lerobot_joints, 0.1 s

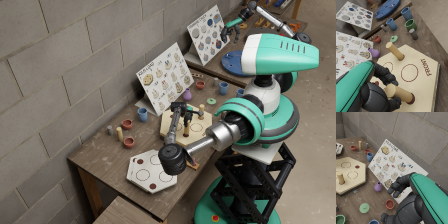R joints 98 96 -71 97 125 -85 -18, 385 -417 390, -17 29 -94, 86 51 0, 42, tips 15 18 124, 24 75 125, 6 75 126, -10 41 66, -22 39 59. L joints 72 66 -82 131 82 -50 -12, 348 86 157, -1 0 -100, -27 96 0, 21, tips 15 -27 124, 24 -63 125, 7 -63 125, -11 -42 56, -22 -42 51. Torso joints 274. Base. Camera -245 1083 1322, 43 -59 -68, -82 -58 -1
{"right_j1.pos": 98.4, "right_j2.pos": 96.5, "right_j3.pos": -70.9, "right_j4.pos": 96.9, "right_j5.pos": 124.9, "right_j6.pos": -85.4, "right_j7.pos": -17.7, "right_grip.pos": 44, "right_thumb_x.pos": 15.5, "right_thumb_y.pos": 18.4, "right_thumb_z.pos": 124.4, "right_index_x.pos": 23.8, "right_index_y.pos": 75.0, "right_index_z.pos": 125.2, "right_middle_x.pos": 5.9, "right_middle_y.pos": 75.4, "right_middle_z.pos": 125.5, "right_ring_x.pos": -9.9, "right_ring_y.pos": 40.5, "right_ring_z.pos": 66.1, "right_little_x.pos": -21.6, "right_little_y.pos": 39.4, "right_little_z.pos": 59.4, "left_j1.pos": 72.3, "left_j2.pos": 65.7, "left_j3.pos": -81.8, "left_j4.pos": 131.3, "left_j5.pos": 81.8, "left_j6.pos": -50.4, "left_j7.pos": -11.8, "left_grip.pos": 22, "left_thumb_x.pos": 15.1, "left_thumb_y.pos": -27.2, "left_thumb_z.pos": 124.2, "left_index_x.pos": 24.0, "left_index_y.pos": -63.0, "left_index_z.pos": 125.5, "left_middle_x.pos": 6.7, "left_middle_y.pos": -63.3, "left_middle_z.pos": 125.4, "left_ring_x.pos": -10.5, "left_ring_y.pos": -42.3, "left_ring_z.pos": 56.0, "left_little_x.pos": -21.9, "left_little_y.pos": -42.0, "left_little_z.pos": 50.8, "t1.pos": 274.1, "forward.pos": 0.0, "left.pos": 0.0, "turn_left.pos": 0.0}

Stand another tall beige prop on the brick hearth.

{"right_j1.pos": 98.4, "right_j2.pos": 96.4, "right_j3.pos": -70.9, "right_j4.pos": 97.0, "right_j5.pos": 124.9, "right_j6.pos": -85.3, "right_j7.pos": -17.7, "right_grip.pos": 44, "right_thumb_x.pos": 15.6, "right_thumb_y.pos": 18.7, "right_thumb_z.pos": 124.4, "right_index_x.pos": 23.8, "right_index_y.pos": 75.1, "right_index_z.pos": 125.1, "right_middle_x.pos": 5.8, "right_middle_y.pos": 75.5, "right_middle_z.pos": 125.5, "right_ring_x.pos": -9.9, "right_ring_y.pos": 40.5, "right_ring_z.pos": 66.2, "right_little_x.pos": -21.2, "right_little_y.pos": 39.3, "right_little_z.pos": 58.6, "left_j1.pos": 72.0, "left_j2.pos": 65.3, "left_j3.pos": -82.9, "left_j4.pos": 130.2, "left_j5.pos": 81.2, "left_j6.pos": -49.3, "left_j7.pos": -12.6, "left_grip.pos": 6, "left_thumb_x.pos": 16.1, "left_thumb_y.pos": -41.4, "left_thumb_z.pos": 120.3, "left_index_x.pos": 22.8, "left_index_y.pos": -57.0, "left_index_z.pos": 123.8, "left_middle_x.pos": 6.3, "left_middle_y.pos": -55.9, "left_middle_z.pos": 122.5, "left_ring_x.pos": -10.7, "left_ring_y.pos": -42.6, "left_ring_z.pos": 55.7, "left_little_x.pos": -21.2, "left_little_y.pos": -41.1, "left_little_z.pos": 51.5, "t1.pos": 274.5, "forward.pos": 0.0, "left.pos": 0.0, "turn_left.pos": 0.0}
